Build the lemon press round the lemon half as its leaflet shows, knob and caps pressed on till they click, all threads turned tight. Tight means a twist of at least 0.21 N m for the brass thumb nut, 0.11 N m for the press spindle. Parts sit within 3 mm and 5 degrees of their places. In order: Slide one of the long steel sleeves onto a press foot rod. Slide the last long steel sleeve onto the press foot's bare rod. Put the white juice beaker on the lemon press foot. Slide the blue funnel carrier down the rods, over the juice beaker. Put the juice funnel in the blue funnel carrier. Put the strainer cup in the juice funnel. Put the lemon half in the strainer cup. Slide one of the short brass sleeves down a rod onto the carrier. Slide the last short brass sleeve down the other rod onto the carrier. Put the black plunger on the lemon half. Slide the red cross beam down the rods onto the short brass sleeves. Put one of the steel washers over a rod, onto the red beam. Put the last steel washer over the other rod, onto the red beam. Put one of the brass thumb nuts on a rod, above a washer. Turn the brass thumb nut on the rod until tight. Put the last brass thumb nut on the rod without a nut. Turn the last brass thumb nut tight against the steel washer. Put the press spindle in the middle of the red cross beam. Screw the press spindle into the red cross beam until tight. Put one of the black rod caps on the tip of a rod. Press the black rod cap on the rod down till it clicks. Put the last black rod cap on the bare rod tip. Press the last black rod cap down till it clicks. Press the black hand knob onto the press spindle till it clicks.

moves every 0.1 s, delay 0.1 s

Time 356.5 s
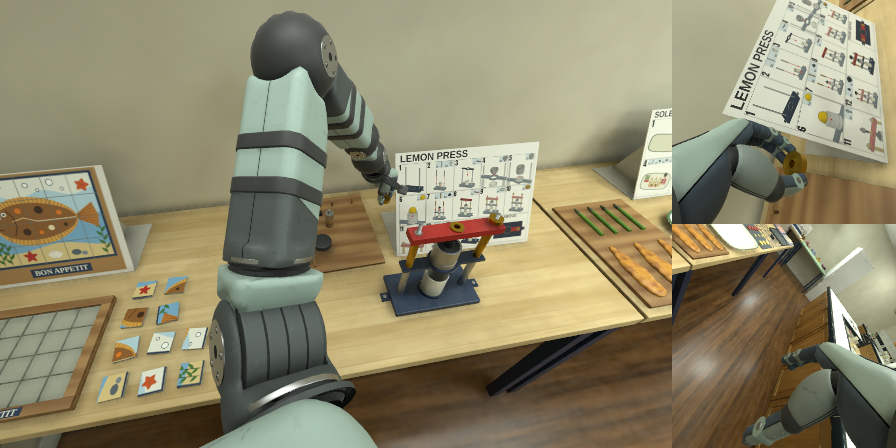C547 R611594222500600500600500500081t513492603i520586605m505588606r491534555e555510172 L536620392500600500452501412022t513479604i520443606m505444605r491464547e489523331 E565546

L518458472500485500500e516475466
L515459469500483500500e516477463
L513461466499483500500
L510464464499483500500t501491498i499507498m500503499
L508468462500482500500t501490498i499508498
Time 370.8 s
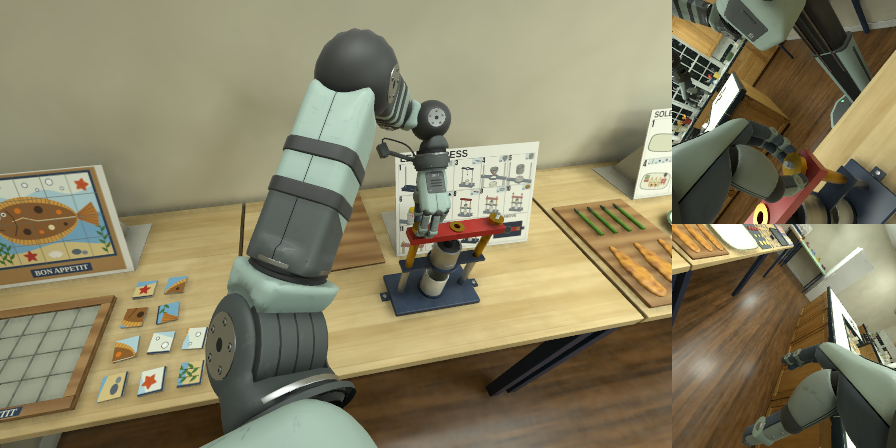C547 R611594222500600500600500500081t513492603i520586605m505588606r491534555e555510172 L542608351501600500493500600022t512480604i520445605m505446606r491463547e505532335 E565546

Lt500481494m499511496
Lt500480494i499508498
Lm500512496
Lm500512495
hold
Le506505501
Lt500490498i499504499m500506498
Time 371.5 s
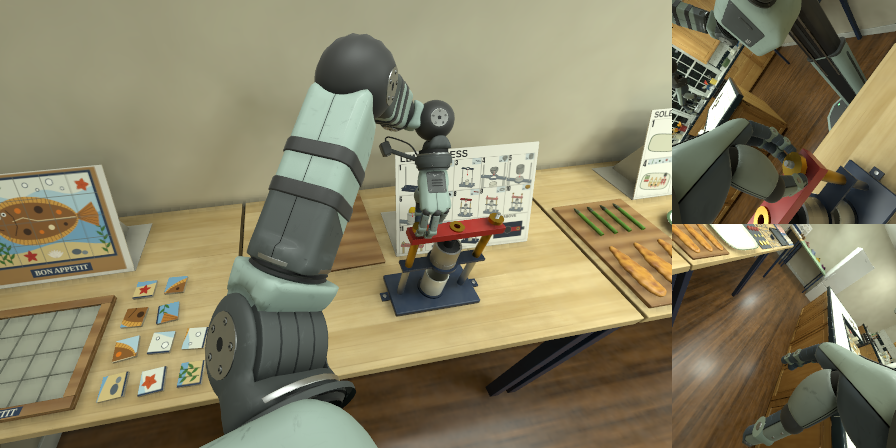C547 R611594222500600500600500500081t513492603i520586605m505588606r491534555e556510172 L542608351501600500494500600022t513479604i520445605m505445606r491463547e506533336 E565546

L500499499t500499500i500499500m500500501
L500499499500499500500t500501500m500499500
L499499499500498500500
L499499499501493500500t499501500i500499500m500499499e495493497
L500499499501487500500
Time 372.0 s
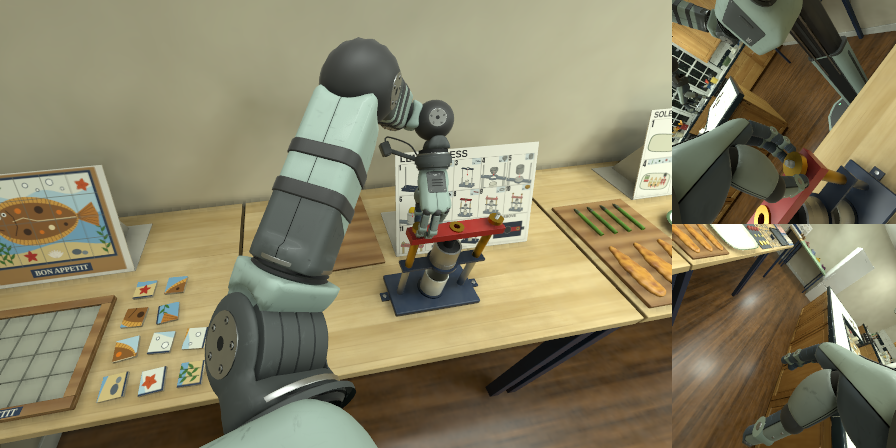C547 R611594222500600500600500500081t513492603i520586605m505588606r491534555e555510172 L542608351500600500491500600025t513481605i521443605m505443606r491463547e505532335 E565546

L500499498500477500500t500505500i500496500m500496500
L499499499500466500500t500507500i499491500m500490499r500501504
L499499499500458500500i499491500r500503505
L499499499500453500500t500503500i499494500m500494499r500501505
L499499499501451500500i500499500m500499500r500501505
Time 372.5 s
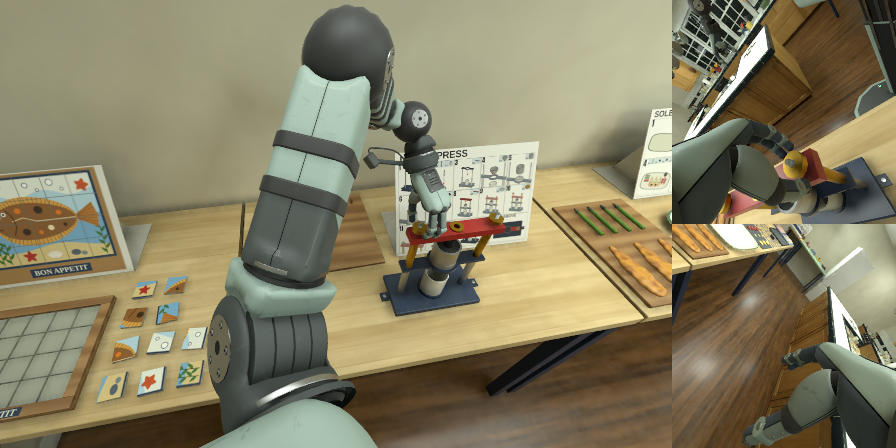C547 R611594222500600500600500500081t513492603i520586605m505588606r491534555e555510172 L543608351500600500436500577041t512487605i520434605m505434605r491465550e500522327 E565546

L499499499501451500500r500501504e499478470
L500498499501451499500r500501503
L500499500501450499500e510483464
L499499500500450500500r500500501e523487459
L500499499500451500500
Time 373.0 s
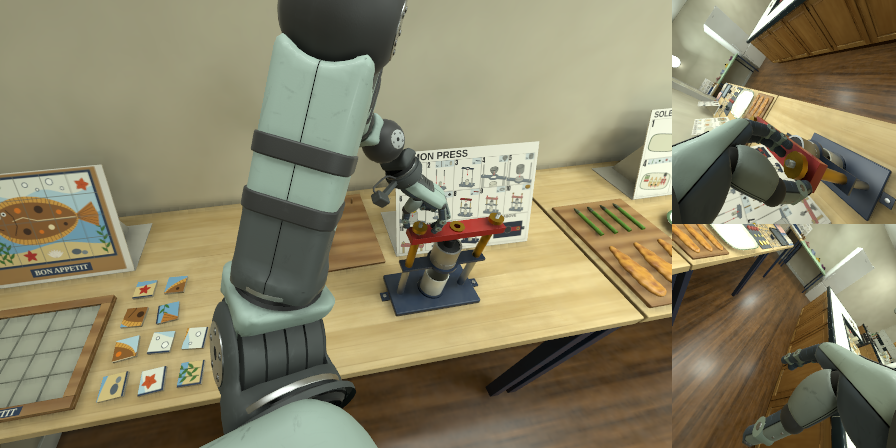C547 R611594222500600500600500500081t513492603i520586605m505588606r491534555e556510172 L542608352500600500400500492041t512488605i520434605m505434606r491466555e504511307 E565546

L500499499500451500500
L499499499500451500500
L498500499500451500500
L499500499500451499500e525511453
L499500499500450500500e508505471
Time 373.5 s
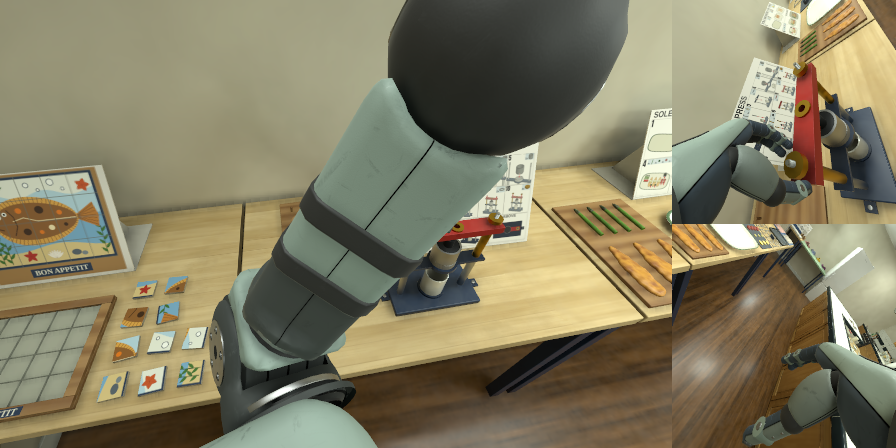C547 R611594222500600500600500500081t513492603i520586605m505588606r491534555e555510173 L541609352499600500448499414041t512488605i520434605m505434606r491466555e520514280 E565546

L498499500500450500500e500501490
L498499500500450500500e500499508
L499499500500450500500e504501522
L500500500500449500500
L500500499500449500500
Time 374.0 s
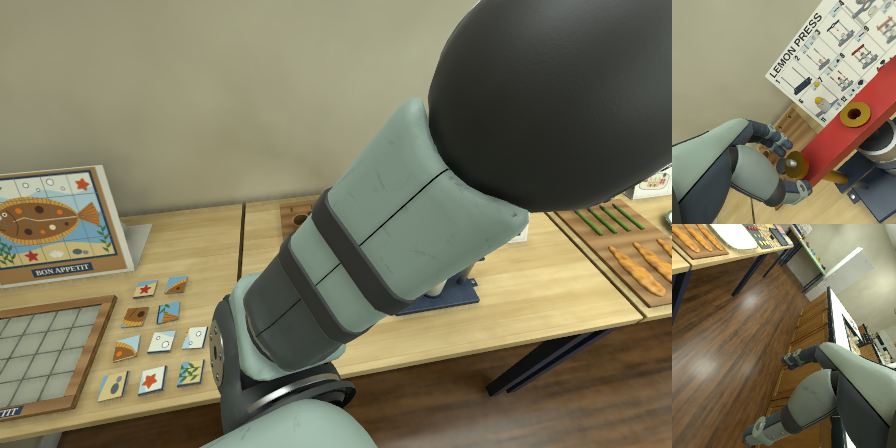C547 R611594222500600500600500500081t513492603i520586605m505588606r491534555e556510172 L541608352500600500549500413041t513488605i520434605m505434606r491466555e523515283 E565546

L500500498500453500500
L499500498500460500500
L498500499500468500500t500496500i500504500m500504500
L498499500500477500500t500495500i500506500m500505500
L498499500500487500500t500495500m500506500
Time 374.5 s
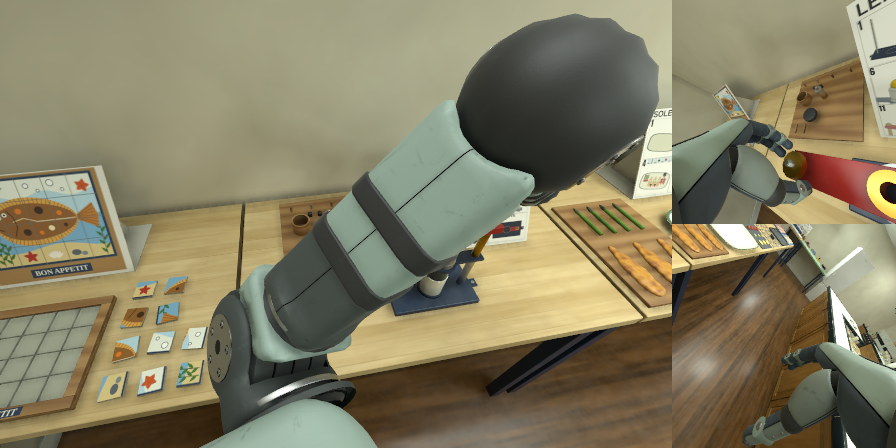C547 R611594222500600500600500500081t513492603i520586605m505588606r491534555e555510172 L541608351500600500594500466036t513485605i520437606m505437606r491466555e529522293 E565546

L499500499500493500500t500495500i500506500m500506500
Lt500495500i500506500m500506500
Li500506500m500506500
L499499500500503500500t500500499i500506500m500506500
L498499500500507500500t500501500i500501500m500506500
